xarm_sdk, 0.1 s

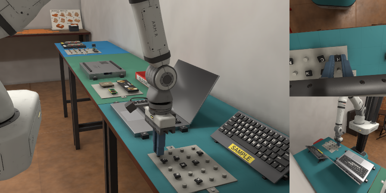R 500 64 828, -1 0 -100, -14 99 0, 15. Base. Camera 275 -680 1256, 22 92 -32, 97 -23 1
arm.set_servo_cartesian([500.0, 64.1, 828.0, -179.9, -0.4, -171.8])
arm.set_gripper_position(117)
base.move(0.0, 0.0, 0.0)

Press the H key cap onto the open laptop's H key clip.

arm.set_servo_cartesian([502.8, 75.1, 838.4, -179.8, -0.3, -171.8])
arm.set_gripper_position(85)
base.move(0.2, 0.0, 0.0)
